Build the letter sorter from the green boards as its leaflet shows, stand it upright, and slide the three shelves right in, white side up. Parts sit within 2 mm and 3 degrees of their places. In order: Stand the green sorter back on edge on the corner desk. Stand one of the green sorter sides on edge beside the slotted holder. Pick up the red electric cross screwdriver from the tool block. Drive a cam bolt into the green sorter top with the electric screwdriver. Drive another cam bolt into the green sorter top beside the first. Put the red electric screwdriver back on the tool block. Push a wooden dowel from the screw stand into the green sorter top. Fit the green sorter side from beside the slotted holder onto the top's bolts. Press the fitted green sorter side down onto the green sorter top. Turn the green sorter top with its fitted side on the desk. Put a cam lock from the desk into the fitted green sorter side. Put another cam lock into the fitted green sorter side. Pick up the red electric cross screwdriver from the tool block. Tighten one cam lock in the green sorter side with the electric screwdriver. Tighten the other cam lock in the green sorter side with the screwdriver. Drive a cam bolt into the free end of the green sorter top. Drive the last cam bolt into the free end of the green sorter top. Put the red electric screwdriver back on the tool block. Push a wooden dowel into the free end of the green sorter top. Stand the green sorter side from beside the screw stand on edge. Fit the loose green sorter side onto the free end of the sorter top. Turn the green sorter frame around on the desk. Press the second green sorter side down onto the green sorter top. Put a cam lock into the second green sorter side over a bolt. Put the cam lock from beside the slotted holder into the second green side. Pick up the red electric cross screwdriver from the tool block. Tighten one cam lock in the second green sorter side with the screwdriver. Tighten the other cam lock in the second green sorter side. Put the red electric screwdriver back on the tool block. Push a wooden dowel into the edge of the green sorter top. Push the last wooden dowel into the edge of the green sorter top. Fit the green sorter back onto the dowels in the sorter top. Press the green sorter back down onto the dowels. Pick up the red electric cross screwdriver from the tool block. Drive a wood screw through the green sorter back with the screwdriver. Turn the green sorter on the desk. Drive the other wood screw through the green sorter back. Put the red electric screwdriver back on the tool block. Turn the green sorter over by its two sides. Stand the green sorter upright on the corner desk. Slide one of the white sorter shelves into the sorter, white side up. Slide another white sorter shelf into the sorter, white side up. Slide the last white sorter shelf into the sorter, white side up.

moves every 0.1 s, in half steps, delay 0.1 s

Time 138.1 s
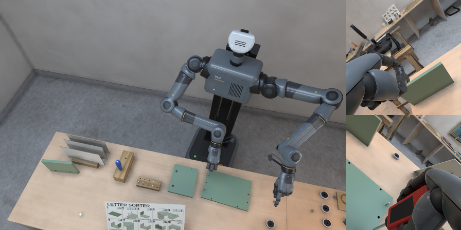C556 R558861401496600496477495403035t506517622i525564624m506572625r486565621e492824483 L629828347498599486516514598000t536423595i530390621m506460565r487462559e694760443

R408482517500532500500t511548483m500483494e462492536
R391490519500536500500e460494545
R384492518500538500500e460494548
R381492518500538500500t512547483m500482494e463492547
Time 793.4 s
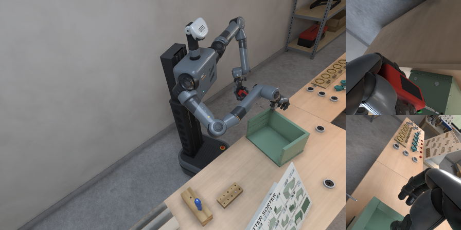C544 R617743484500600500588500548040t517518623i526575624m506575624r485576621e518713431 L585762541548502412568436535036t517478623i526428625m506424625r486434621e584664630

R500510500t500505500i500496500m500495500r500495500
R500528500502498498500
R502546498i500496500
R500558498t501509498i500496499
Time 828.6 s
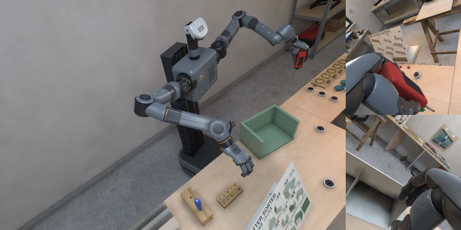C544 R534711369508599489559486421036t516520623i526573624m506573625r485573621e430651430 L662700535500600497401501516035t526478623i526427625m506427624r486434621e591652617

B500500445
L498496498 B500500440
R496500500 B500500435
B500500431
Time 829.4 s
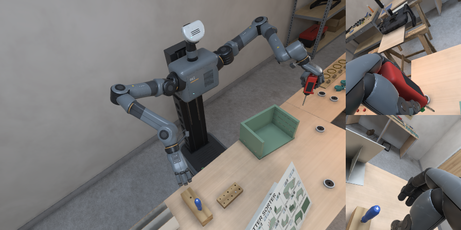C544 R464711367503599487524486404036t516520623i526573624m506573625r485573621e392650464 L647700469499600497415501553035t526478623i526427625m506427624r486434621e614652571

B500500417
B500500417
L498496502 B500500417
B500500417
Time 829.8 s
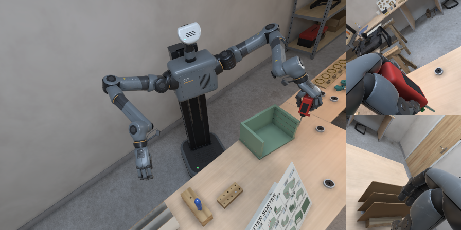C544 R421711379499599486499486401036t516520623i526573624m506573625r485573621e376650492 L624700432499600498431501573035t526478623i526427625m506427624r486434621e618652539

B500500419
B500500420
B500500424
B500500427
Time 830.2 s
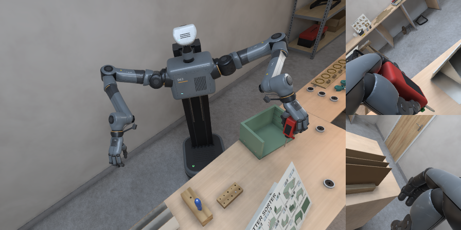C544 R388711398496599487477486404036t516520623i526573624m506573625r485573621e369650514 L598700406498600498448501586035t526478623i526427625m506427624r486434621e615652515

B500500431
B500500436
B500500442
L502498502 B500500446
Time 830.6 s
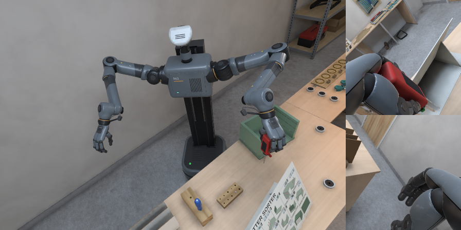C544 R358711426493599488455486412036t516520623i526573624m506573625r485573621e367650546 L563700385498600498470501595035t526478623i526427625m506427624r486434621e605652485

R502500500 B500500453
B500500459
B500500466
B500500473
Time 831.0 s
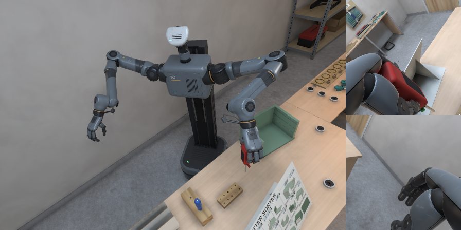C544 R343711445492599489444486419036t516520623i526573624m506573625r485573621e368651562 L541700376498600499483501599035t526478623i526427625m506427624r486434621e597652470

L504496502 B500500481
R502498500 B500500488
R502498498
L502498500t503454479m500516494
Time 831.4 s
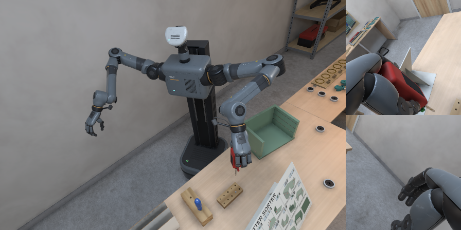C544 R339711453491599489439486422036t516520623i526573624m506573625r485573621e369651567 L533700374498600499489501599035t526478623i526427625m506427624r486434621e594652467

hold
hold
hold
hold
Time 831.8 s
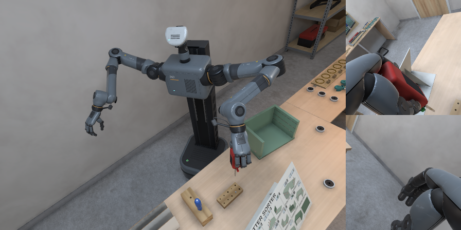C544 R339711453491599490439486422036t516520623i526573624m506573625r485573621e369651567 L533700374498600499489501599035t527478623i526427625m506427624r486434621e594652467

L500514502
L502534502
L504558502
L504576502
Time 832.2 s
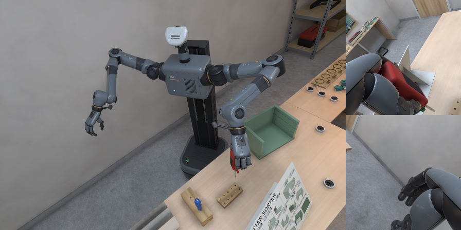C544 R339711453491599490439486422036t516520623i526573624m506573625r485573621e369651566 L534708374498600499488501599035t527478623i526427625m506428624r486434621e595653467

L504590504
L504598504500498500500
L504592504
L504578504
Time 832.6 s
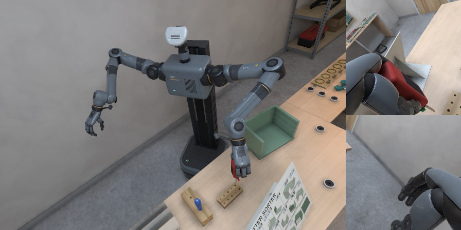C544 R339711453491599490439486422036t516520623i526573624m506573625r485573621e369651566 L535726374498600499488501599035t527478623i526427625m506428624r486434621e594655465

L502556504
L502534502
L502514502
hold
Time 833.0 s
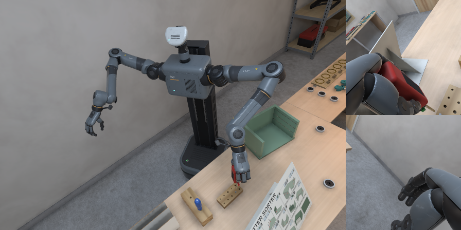C544 R339711453491599490439486422036t516520623i526573624m506573625r485573621e369651566 L535738375498600499488501599035t527478623i526427625m506428624r486434621e593658461

hold
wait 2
Lt500454479
L498496500
hold
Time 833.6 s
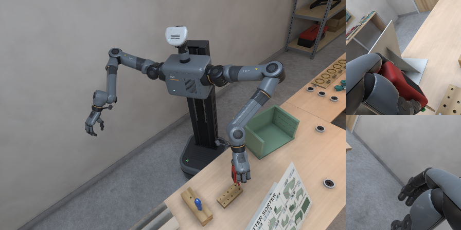C544 R339711453491599490439486422036t516520623i526573624m506573625r485573621e369651567 L535738375498600499488501599035t526478623i526427625m506427624r486434621e593658461

hold
L500496500
hold
L500498500
L500510500
L500524502
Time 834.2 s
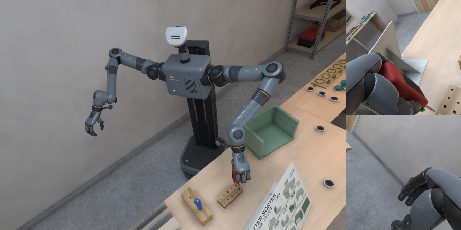C544 R339711453491599490439486422036t516520623i526573624m506573625r485573621e369651567 L535738375498600499488501599035t526478623i526427625m506427624r486434621e593658461

L500532502
L500534500
L500526500
L500518502
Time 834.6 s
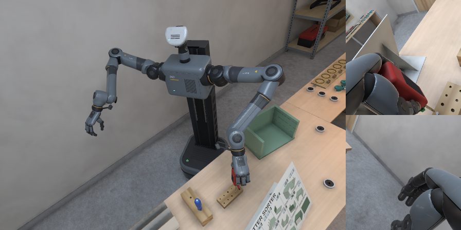C544 R339711453491599490439486422036t516520623i526573624m506573625r485573621e369651567 L535746374498600499487501599035t526478623i526427625m506427624r486434621e592661459

L498508502
hold
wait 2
L500498502
L500500504
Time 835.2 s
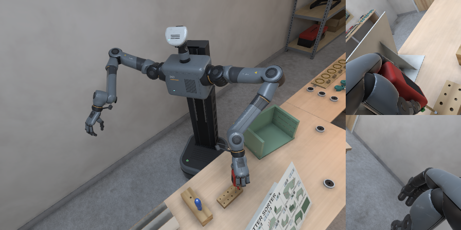C544 R339711453491599490439486422036t516520623i526573624m506573625r485573621e369651567 L535747375498600499488501599035t526478623i526427625m506427624r486434621e592661458

L500502502
L500504502
L500506502
L500506500
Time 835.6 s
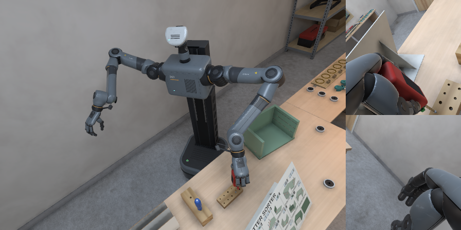C544 R339711453491599490439486422036t516520623i526573624m506573625r485573621e369651566 L535749375498600499488501599035t526478623i526427625m506427624r486434621e592662458

L500504500
L500498502
hold
L500498498
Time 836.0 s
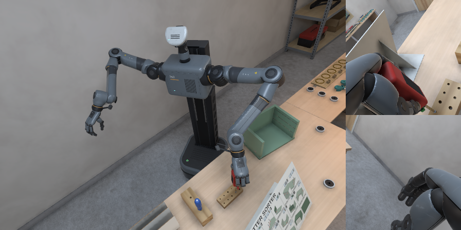C544 R339711453491599489439486422036t516520623i526573624m506573625r485573621e369651567 L535749375498600499488501599035t526478623i526427625m506427624r486434621e592662458

hold
hold
hold
L500502500
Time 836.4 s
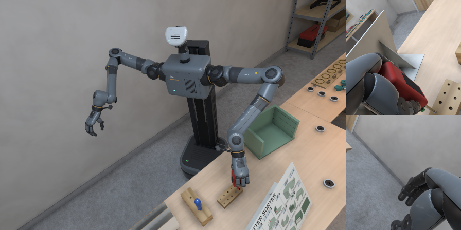C544 R339711453491599490439486422036t516520623i526573624m506573625r485573621e369651567 L535749375498600499488501599035t526478623i526427625m506427624r486434621e592662458

L500506500
L500508502
hold
L500508500
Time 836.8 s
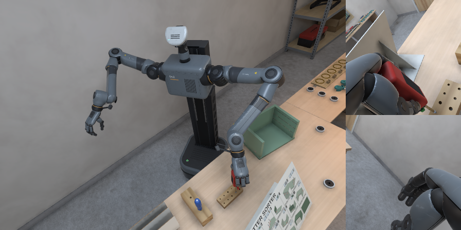C544 R339711453491599489439486422036t516520623i526573624m506573625r485573621e369651567 L535749375498600498488501599035t526478623i526427625m506427624r486434621e592662458

hold
hold
hold
hold
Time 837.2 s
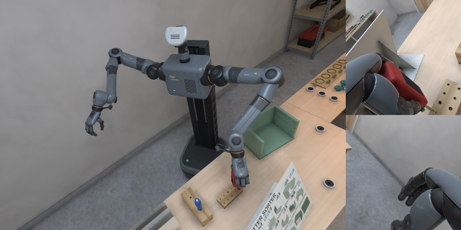C544 R339711453491599489439486422036t516520623i526573624m506573625r485573621e369651567 L535749375498600499488501599035t526478623i526427625m506427624r486434621e592662457

hold
L500494502
L500482502
L500468498
